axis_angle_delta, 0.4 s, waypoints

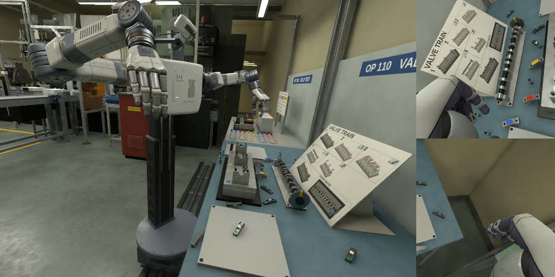R 544 -420 1207, 0 0 -100, 95 -30 0, 96, tips 15 -12 123, 21 106 124, 4 106 125, -13 107 122, -28 104 102. L 399 305 1128, 0 1 -100, -97 25 1, 20, tips 15 -22 124, 15 -71 126, 6 -43 74, -10 -40 66, -21 -39 60. Base. Camera 939 -646 1270, -67 69 -28, 71 71 7

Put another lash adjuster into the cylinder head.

right position: 0.1 0.0 0.0; rotation: -0.22 -0.97 -0.05 0.1
left position: -4.1 -3.4 -1.0; rotation: -0.03 -0.02 -1.00 27.7; gripper: 2.0; thumb: 0.0 0.0 0.0; index: 0.0 0.0 0.0; middle: 0.0 0.0 0.0; ring: 0.0 0.0 -0.1; little: 0.0 0.0 0.0
base: 0.0 0.0 0.0
